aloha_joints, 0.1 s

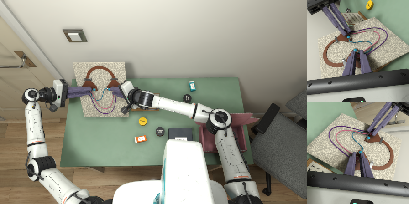R joints 80 -1 -91 70 -121 38 -47, 583 226 171, 46 64 -61, 54 34 77, 14. L joints 48 51 -24 58 -74 84 -144, 587 355 172, 35 -74 -57, -53 34 -78, 14. Torso joints 397. Base. Camera 106 46 1165, 38 -1 -92, -3 -100 0
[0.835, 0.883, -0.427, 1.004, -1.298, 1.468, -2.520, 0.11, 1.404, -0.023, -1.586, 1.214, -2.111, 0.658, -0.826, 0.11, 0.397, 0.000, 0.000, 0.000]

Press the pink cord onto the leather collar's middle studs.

[0.853, 0.858, -0.438, 0.964, -1.315, 1.454, -2.538, 0.00, 1.396, -0.048, -1.592, 1.150, -2.102, 0.647, -0.852, 0.00, 0.396, 0.000, 0.000, 0.000]
